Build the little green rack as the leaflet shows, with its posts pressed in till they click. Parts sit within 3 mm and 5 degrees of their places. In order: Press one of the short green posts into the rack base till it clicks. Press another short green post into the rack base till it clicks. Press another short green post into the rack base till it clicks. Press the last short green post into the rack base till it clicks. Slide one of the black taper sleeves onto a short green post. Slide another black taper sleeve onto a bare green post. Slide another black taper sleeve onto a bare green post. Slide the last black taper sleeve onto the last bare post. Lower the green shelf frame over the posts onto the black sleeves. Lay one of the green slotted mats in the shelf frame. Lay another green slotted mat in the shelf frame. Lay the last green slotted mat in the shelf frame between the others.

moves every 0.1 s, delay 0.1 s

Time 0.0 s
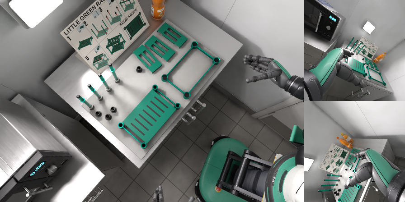C576 R587677325404526510519533592096t515488623i521606624m504606625r487607622l472604602e683703340 L520697214525530592596505472096t515512623i521394624m504394625r487393622l472396602e570760158

hold
R501496499 L501496500e501495490
R502488499e495495501 L502488499e504485476
R502481499e493492501 L502482499e507476468
R501483499e495490500 L501483499e509474469
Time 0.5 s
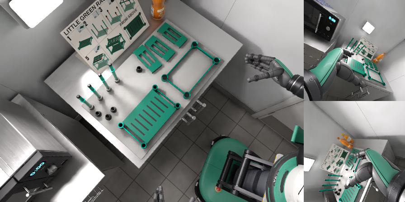C576 R588674325404526510519533592096t515488623i521606624m504606625r487607622l472604602e682702340 L520694214525530592596505472096t515512623i521394624m504394625r487393622l472396602e571758153

R499490500 L499491500e508480472
R498499501e496501500 L498498501e505489480
Le502497490
hold
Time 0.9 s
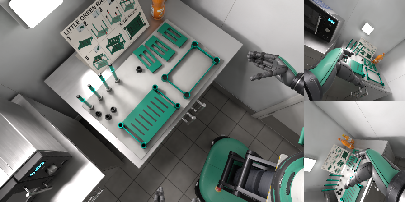C576 R588670325404526510519533592096t515488623i521606624m504606625r487607622l472604602e680699340 L520690214525530592596505472096t515512623i521394624m504394625r487393622l472396602e574749142

hold
hold
B501500499
B506500495
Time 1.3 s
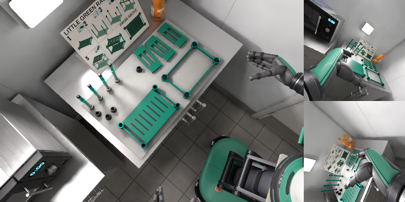C576 R587670325404526510519533592096t515488623i521606624m504606625r487607622l472604602e680700340 L520690214525530592596505472096t515512623i521394624m504394625r487393622l472396602e574749141

B513500490
B520499484
L497502502 B527499479
B532499474
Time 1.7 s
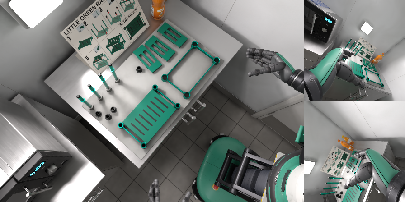C576 R586670330404526514522533592096t515488623i521606624m504606625r487607622l472604602e679700341 L515690221528530591595505469096t515512623i521394624m504394625r487393622l472396602e568749146

B536499471
B539498468
B541498467
B541498467
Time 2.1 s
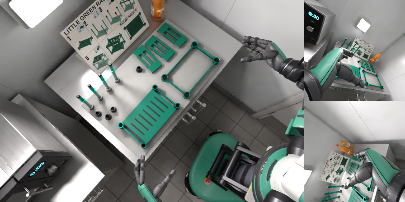C576 R583670343406526522530533589096t515488623i521606624m504606625r487607622l472604602e676700346 L502690241536530588592505461096t515512623i521394624m504394625r487393622l472396602e550749160

B540498468
B538499470
B534499473
B528499477
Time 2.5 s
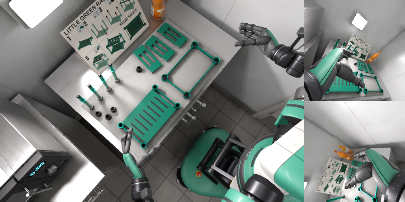C576 R580671358408526530538533586096t515488623i521606624m504606625r487607622l472604602e674700352 L490691263544530584588505452096t515512623i521394624m504394625r487393622l472396602e530749179

R501499499 B522499481
B516500487
B509500493
hold
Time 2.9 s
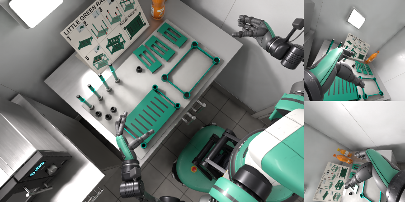C576 R580671365410526535542534584096t515488623i521606624m504606625r487607622l472604602e673700355 L485691276548530582585505448096t515512623i521394624m504394625r487393622l472396602e519749190

hold
hold
hold
hold
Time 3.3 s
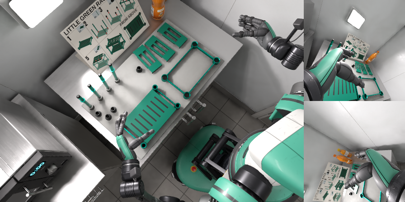C576 R580670365410526535542533584096t515488623i521606624m504606625r487607622l472604602e673700355 L486690275548530582585505448096t515512623i521394624m504394625r487393622l472396602e519749191

hold
Rr500499500
Ri501500500m501500500r500480501l501492504
Ri502500500m502500500r501448487l503463506
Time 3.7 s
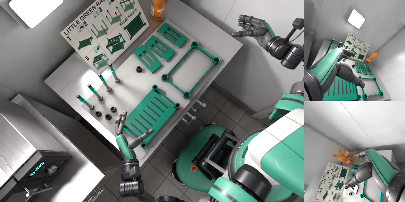C576 R580670365410526535543533584096t515488623i521606624m504606625r487605622l472604602e673700355 L486691275549530582585505448096t515512623i521394624m504394625r487393622l472396602e519749191

Ri502500500r502438457l507439486
Rr502460448l506448460
Rr502488462l504475456
Rr501499488l500497475
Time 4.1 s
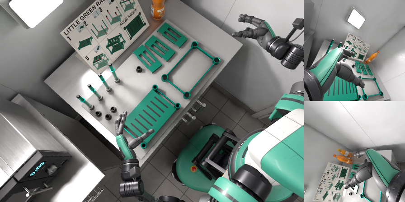C576 R580670365410526535543533584096t515488623i523606624m506606625r490540575l479539578e673700355 L486691275548530582585505448096t515512623i521394624m504394625r487393622l472396602e519749191

Rr500500498l500500492
Rr500500498l501500498
Rr500500497l500500496 Lr500502500
Rl500501497 Li501500500m501500500r500520501l501508504
Rl500500498 Li502500500r501551487l503537506
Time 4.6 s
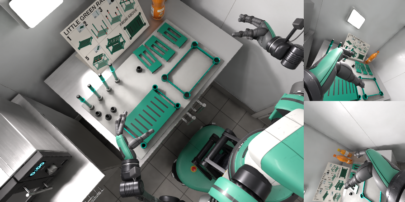C576 R580670365410526535543533584096t515488623i523606624m506606625r490540567l479538562e673700355 L486690275548530582585505448096t515512623i521394624m504394625r487394622l472396602e519749191

Rl500500499 Li502500500m502500500r502561457l507561486
Lr502540448l506552460
Lr502514464l504525456
hold
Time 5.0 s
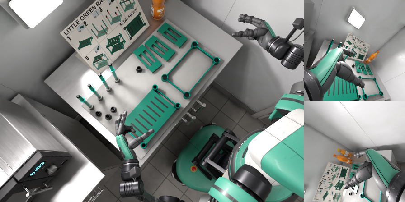C576 R580670365410526535543533584096t515488623i523606624m506606625r490540567l478539560e673700355 L486690275548530582585505448096t515512623i523395624m506394625r489459582l478458588e519749191

Lr500500498
Lr500500498l501500498
R499500499500499500500 Lr500499497l500499497
R496502498498497500500 Ll500499497
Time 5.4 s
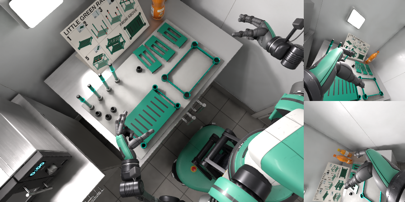C576 R580670365410526535542533584096t515488623i523606624m506606625r490540567l478539560e673700355 L486690275548530582585505448096t515512623i523394624m506394625r490460569l479462562e519749191

R492505495497495499500 Ll500500498
R488507492495492499500e499499500 Ll500500499
R484509489493489499500e502500500
R481510485491486500500e503499499
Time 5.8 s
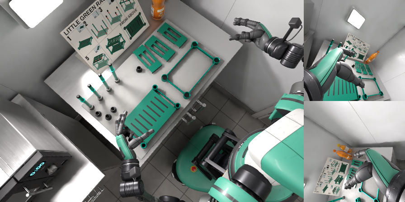C576 R576673362408529525535538586096t515488623i523606624m506606625r490540567l478539560e672700355 L486690275548530582585505448096t515512623i523394624m506394625r490460567l479461560e519749191

R479511481489483501500e500501499
R477511476486481501500e500500500
R476510471483480503500e501498499
R477506467481479505500e502499499
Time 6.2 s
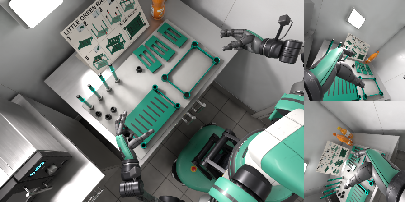C576 R566678352405530496513553584096t515488623i523606624m506606625r490540567l478539560e672700355 L486691275548530582585505448096t515512623i523394624m506394625r490460566l479461560e519749191

R479502464478478507500e501501499
R481495462475478509500e502500499
R483486462472479511500e503498499
R486477466469480514500e501500499
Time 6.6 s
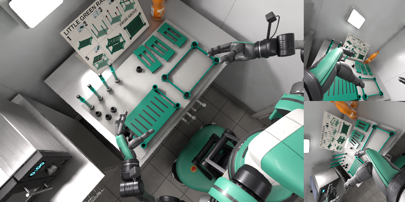C576 R558677335409512460483577561096t515488623i523606624m506606625r490540567l478539559e672701355 L486690275548530582585505448096t515512623i523394624m506394625r490460566l479461560e519749191

R489468472466483516500e503500499
R491459482464486518500e502499499
R494451495461490520500e502501499
R496447511458495520500e503501499
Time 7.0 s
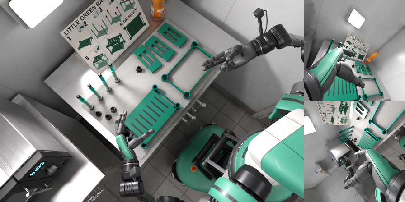C576 R554661324423467445455588511096t515488623i523606624m506606625r490540567l478539559e673700355 L486690275548530582585505448096t515512623i523394624m506394625r490460566l479461560e519749191

R498447527455499519500e502500499
R496458533445499511500e499504501
R492476533431495500500e496505502
R487493532422489493500
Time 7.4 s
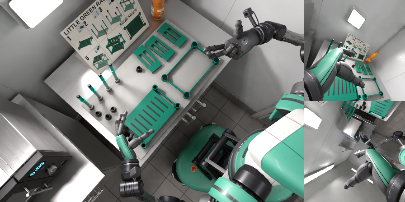C576 R552640336434426485440563451096t515488623i523606624m506606625r490540567l478539559e673701355 L486691275548530582585505448096t515512623i523394624m506394625r490460566l479461560e519749191

R484505532419487490500
R482519533419487489500
R481530531421488488500
R480539527423489488500
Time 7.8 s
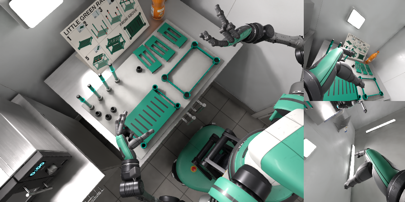C576 R545646353421460546458481411096t515488623i523606624m506606625r490540567l478539559e670704356 L486690275548530582585505448096t515512623i523394624m506394625r490460566l479461560e519749191

R480546520425490487500
R482552512428492487500
R486555505431495486500
R489556498435497485500e495506501
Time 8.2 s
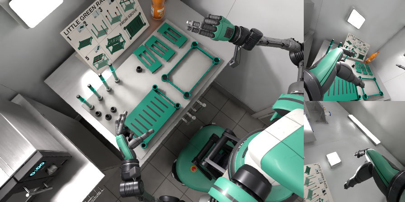C576 R536669360413530540456416467096t515488623i523606624m506606625r490540567l478539559e666708357 L486690275548530582585505448096t515512623i523394624m506394625r490460566l479461560e519749191

R492553493440498485500e496503501
R496550491447501485500
R500547490453503484500
R503542488458503484500
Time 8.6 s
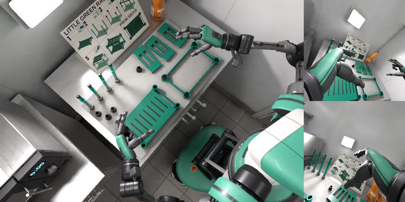C576 R534693356424565496438430536096t515488623i523606624m506606625r490540567l478539559e665710358 L486691275548530582585505448096t515512623i523394624m506394625r490460566l479461560e519749191

R504536486463503484500
R505531485469503485500
R506526486474503487500
R506521487479502489500
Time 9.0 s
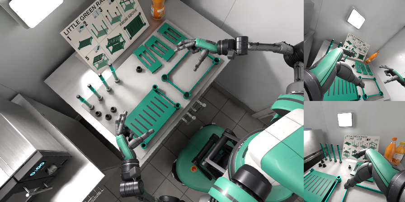C576 R536709348439570463429472565096t515488623i523606624m506606625r490540567l478539559e663712358 L486690275548530582585505448096t515512623i523394624m506394625r490460566l479461560e519749191

R506516489483502491500
R504511492488501493500
R503507495493501495500
R501503497497500498500
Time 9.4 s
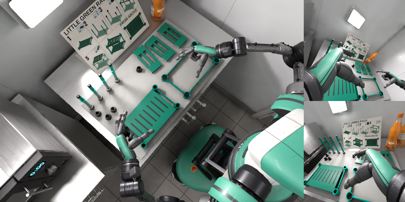C576 R539715344446567449429497570096t515488623i523606624m506606625r490540567l478539559e663713358 L486690275548530582585505448096t515512623i523394624m506394625r490460566l479461560e519749191

R501500499499500499500
hold
hold
L499500500i500502501
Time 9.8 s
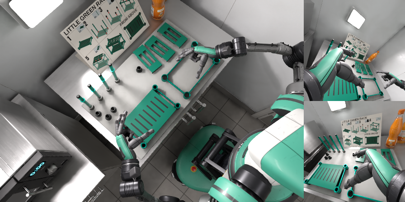C576 R539715343447567448429499571096t515488623i523606624m506606625r490540567l478539559e663713358 L486690275548530582585505448096t515512623i523394624m506394625r490460566l479461560e519749191

L494502502499498500500t500494501i500509501m500506500
L487505505498495500500t500489501i500514501m500512500
L475509509496491500500t500488501i501512500m500512500
L465513513494488501500t500487500i501510500m500512500
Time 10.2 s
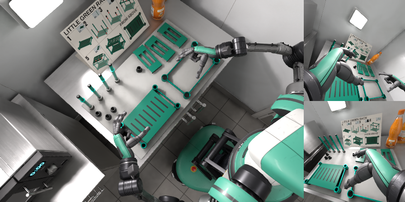C576 R539715343447567448429499571096t515488623i523606624m506606625r490540567l478539559e663713358 L481692277545532584588504452084t515504624i523407626m506403625r490460566l479461560e518749191

L459516515493486501500t500488500i500511500m500512500
L456517517492484501500t500487500i500511500m500512500
L455518517492484501500t500488500i500511500m500512500
R500500500 L454518517492484501500t500489500i500510500m500512500
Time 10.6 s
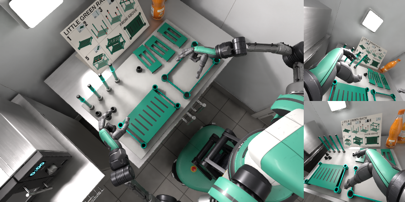C576 R539715343447567448429499571096t515488623i523606624m506606625r490540567l478539559e663713358 L463699283527541587595500470054t515488624i524420626m506418625r490460566l479461560e515745192

L454518518493483501500t500491500i500506500m500505500
L455517518493483501500t500498500i500504500m500505500
L455517519492483501500t500497500
L455517519492483500500t500493499i499505499m500505499r500500499l500500499
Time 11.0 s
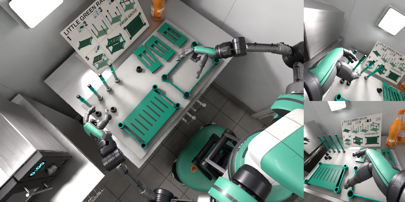C576 R539715343447567448429499571096t515488623i523606624m506606625r490540567l478539559e662713358 L443707290507551586600499493037t515480624i524428626m506427625r490460566l479461560e510740199

L457517518493484501500t500499500i500500499m500501500l501500500
L461516516493486501500t500501500i500499500
L470512512495489501500l500500501
L481507508497492501500t500501500
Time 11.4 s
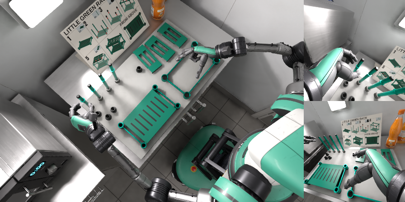C576 R539715343447567448429499571096t515488623i523606624m506606625r490540567l478539559e662713358 L425715297490560579599500513033t515477624i524429625m506429625r490460566l479461559e507734210

L491503504
hold
L500500500500499500500
hold
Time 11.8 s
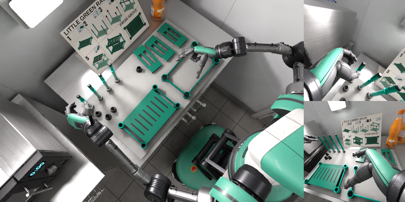C576 R539715343447567448429499571096t515488623i523606624m506606625r490540567l478539559e662713358 L421716298485561578598501518034t515478624i524429625m506429625r490460566l478461560e506731214

hold
L500502502t500497500i500503500m500503500
L499504505499500500500t500498500i500501500m500501500
L498508509t500492499i500504499m500504499r500500499l500500498
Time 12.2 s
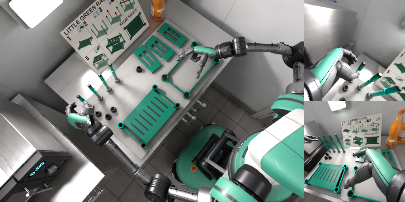C576 R539715343447567448429499571096t515488623i523606624m506606625r490540567l478539559e662713358 L421717298485561577598501518031t515477624i524430625m506430625r490460566l478461560e507731214

L498510511t500497500i500503500m500502500r500500501l501500500
L498511512t500495499m500503499r499500500l501500499
L499509511t500501500m500501500r500500501l500500501
L499506508t500498500i500505500m500504500
